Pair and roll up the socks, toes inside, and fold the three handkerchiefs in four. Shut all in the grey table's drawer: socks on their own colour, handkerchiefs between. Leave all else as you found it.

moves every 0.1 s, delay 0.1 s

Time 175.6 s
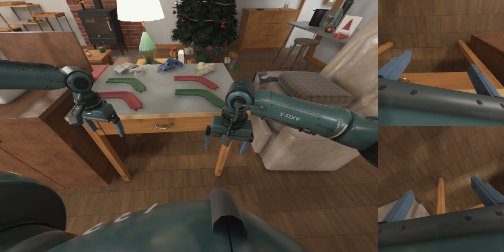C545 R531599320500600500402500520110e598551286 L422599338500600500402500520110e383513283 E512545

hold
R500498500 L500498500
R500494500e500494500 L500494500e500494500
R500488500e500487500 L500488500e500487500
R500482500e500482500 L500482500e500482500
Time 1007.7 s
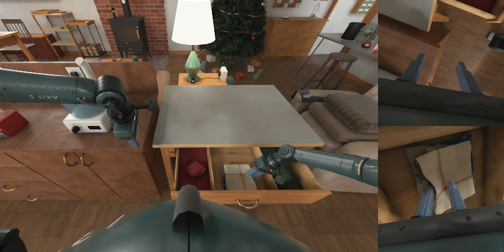C545 R574662327452588500412452499028e618565273 L453596330498598521510521403062e390520287 E500545

R507493500e503491501
R508492500500500498500
R509491500500500497500
R510489500500500497500
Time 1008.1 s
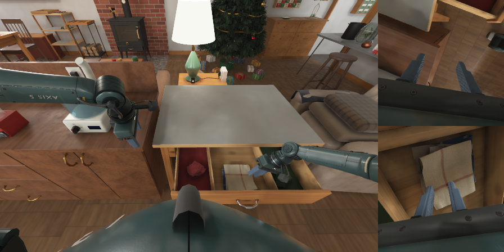C545 R577659327454589500411454500028e620562272 L453596330498598521510521403062e390520287 E500545

R509487500500500497500
R510486500500500496500
R509485500500500496500
R508484500500500495500
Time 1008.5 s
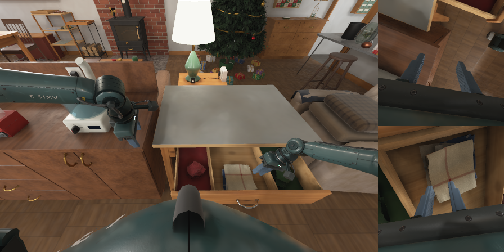C545 R581653327459591500409459500028e623557270 L453596330498598521510521403062e390520287 E500545

R506483500500500495500
R505483499500500494500
R504482498500500494500
R504481497500500493500
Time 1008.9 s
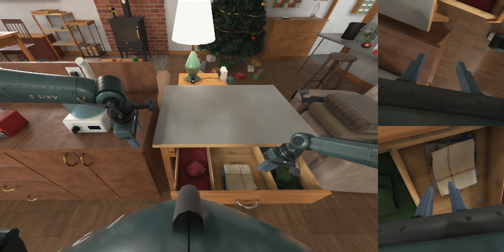C545 R584646327466594500406466500028e625553268 L453596330498598521510521403062e390520287 E500545

R503481497500500493500
R503483497500500494500
R502486497500500495500
R502489498500500496500
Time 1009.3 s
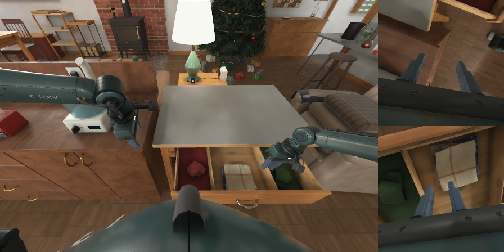C545 R585638325475597500403475500028e627548266 L453596330498598521510521403062e390520287 E500545

R501494499
hold
hold
R498500496500496498497
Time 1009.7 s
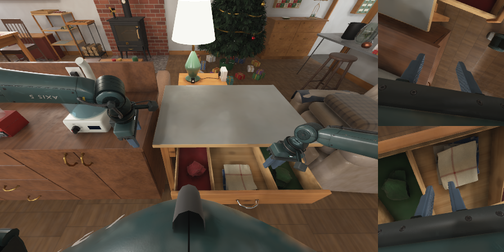C545 R586635324479598500402479500028e628547265 L453596330498598521510521403062e390520287 E500545

R496499491501491496500
R494498488502489495500e501495499
R494498487502488495500
R493498486502486494500
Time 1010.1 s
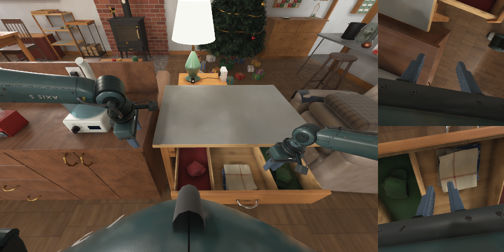C545 R584635321484599500402484489025e628546265 L453596330498598521510521403062e390520287 E500545

R493498484502485494500
R492497483503484493500
R492497482503483493500
R491497482503483493500
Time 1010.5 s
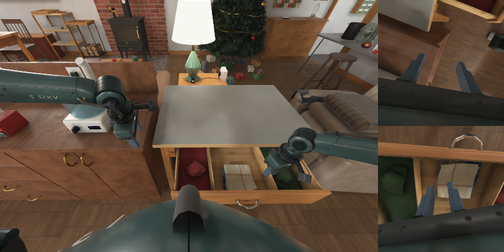C545 R581634314494600501406494467025e629545263 L453596330498598521510521403062e390520287 E500545

R491498482503483493500
R491498483503483493500
R492498483503483493500
R492498484503483494500
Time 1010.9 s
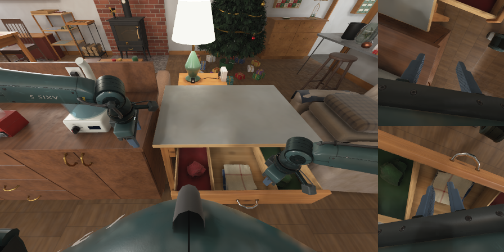C545 R577633306505600507419508441025e629546262 L453596330498598521510521403062e390520287 E500545

R492498485503484494500
R492499486503486495500e499498504
R492500487503486496500e500498503
R493500490503486497500e499502501
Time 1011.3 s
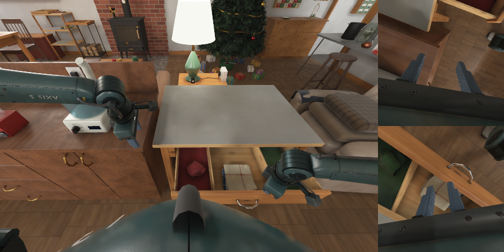C545 R574632300511599513434517427025e629546263 L453596330498598521510521403062e390520287 E500545

R494502490503487497500
R494504490504487497500
R493506490505486498500
R493507490505486498500
